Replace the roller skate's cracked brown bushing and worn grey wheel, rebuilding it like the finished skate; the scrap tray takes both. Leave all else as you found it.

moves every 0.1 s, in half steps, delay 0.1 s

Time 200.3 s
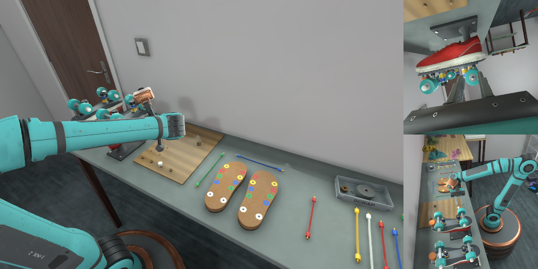C536 R424609417420538547449501414030

R543526473473500454500
R543528473473500454500
R543532473475500455500
R542534475475500455500
R542536478475500455500
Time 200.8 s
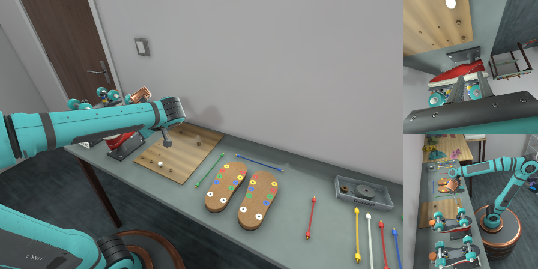C536 R432615412437569537450501414030

R542538478473500454500
R540540479473500454500
R538542479475500455500
R535542481475500455500
R532544481475500455500
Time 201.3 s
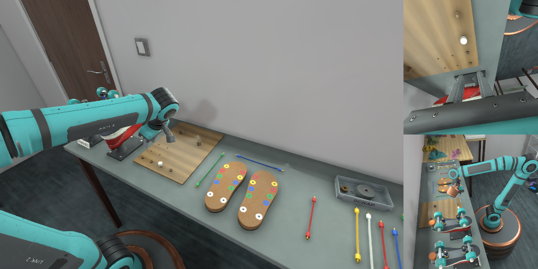C536 R441624408463590522450500413030

R530544483473500454500
R526544484473500457500
R523544487475500458500
R519546488480500464500
R514548492484500471500
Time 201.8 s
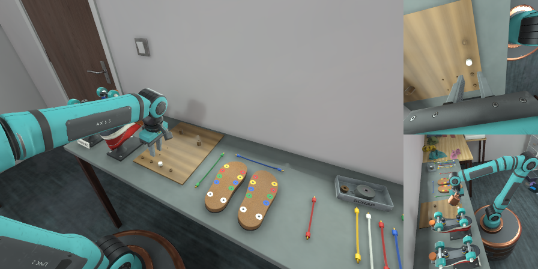C536 R446633405492600504450499413030

R509546495491500481500
R503540497
R501526499
R500514497
hold
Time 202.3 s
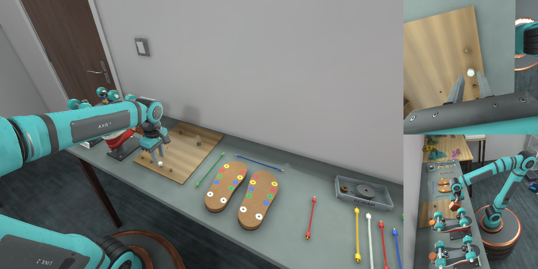C536 R447641404500600500450500413030

R499500499
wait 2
R499506499
R500516497
R500526497
R500530497
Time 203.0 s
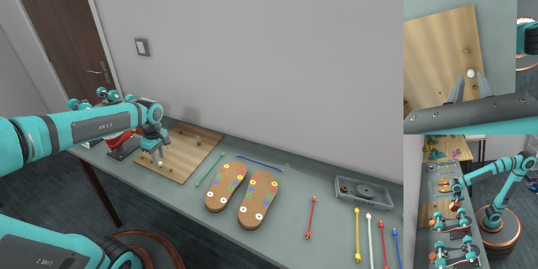C536 R447643404500600500450500413030

R499530499
R499526499
R499516499
hold
hold
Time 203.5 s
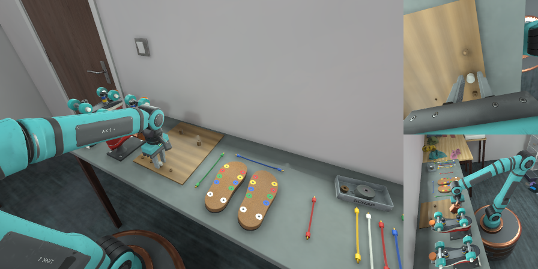C536 R447648404500600500450500413030

R499498499500500500470
hold
hold
hold
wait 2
R500476497
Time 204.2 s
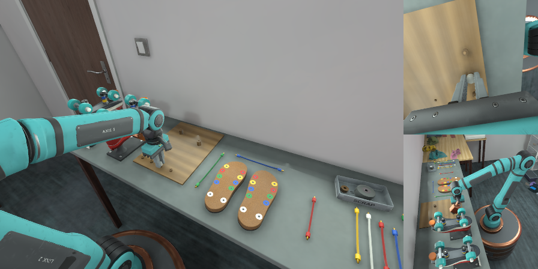C536 R447649404500600500450500413017

R499454499501500501500
R497438500504500507500
R493436501509500516500
R490442504516500526500
R484444506521500535500
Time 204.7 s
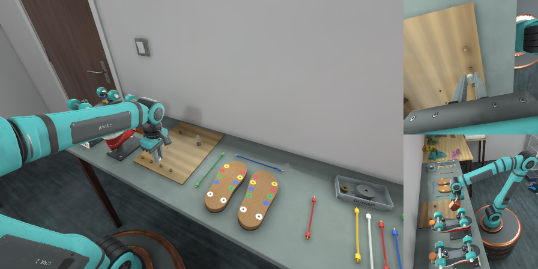C536 R446638405493600504450500413017

R480448508524500541500
R478448509527500543500
R477450510525500545500
R475450512527500546500
R473450512525500545500
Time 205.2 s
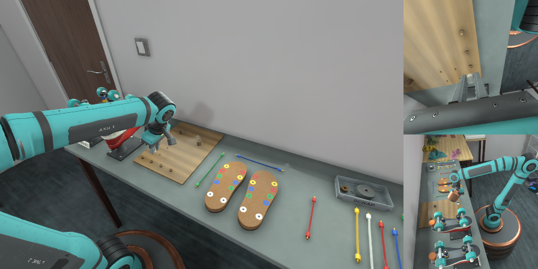C536 R442628407464591521450500413017

R471448513527500543500
R468448513527500543500
R467450514527500543500
R465452516527500546500
R464454517527500546500
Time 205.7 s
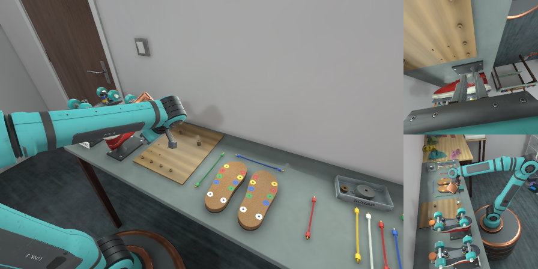C536 R436618410439570537450501414017

R463456518527500546500
R461458517527500543500
R460460518527500543500
R460462518527500543500
R458464520527500546500
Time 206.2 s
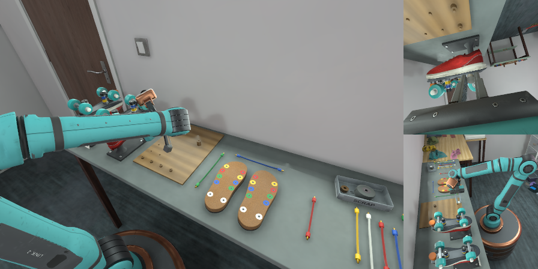C536 R428610414421540547449501414017

R457468521527500546500
R458472520525500545500
R458476520524500541500
R458480522519500532500
R455486522515500522500
